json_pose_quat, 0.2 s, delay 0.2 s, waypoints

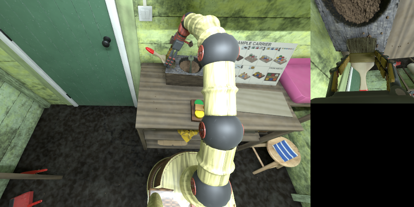R 784 127 980, 2 33 -94, -100 5 0, 86. Base. Head 2 60. Camera 47 194 1631, 50 1 -87, 3 -100 0
{"arm": {"position": [0.784, 0.127, 0.980], "rotation": [0.123, -0.678, 0.715, 0.115], "gripper": 0.086}, "base": [0.000, 0.000, 0.000], "head": [0.031, 1.040]}

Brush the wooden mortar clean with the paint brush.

{"arm": {"position": [0.782, 0.088, 0.984], "rotation": [0.119, -0.695, 0.700, 0.117], "gripper": 0.060}, "base": [0.000, 0.001, 0.000]}
